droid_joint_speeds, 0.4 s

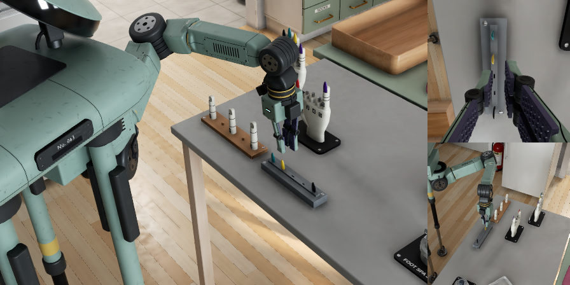R joints -27 106 77 118 73 92 -164, 573 -241 107, 5 -3 -100, 94 -33 6, 15. Torso joints 592. Base. Camera -509 -884 1034, 63 51 -59, 58 -81 -7

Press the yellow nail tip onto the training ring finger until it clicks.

[0.04, -0.06, 0.11, 0.00, 0.02, -0.01, 0.00, 0.87, 0.001, 0.000, 0.000, 0.000]
